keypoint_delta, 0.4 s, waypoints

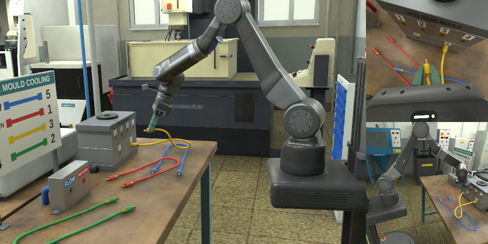R -140 382 1497, -42 90 -6, -14 0 99, 17. Base. Camera 527, -1 23 97, 100 3 0

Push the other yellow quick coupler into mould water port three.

R465511500487499555506499521 B500500500
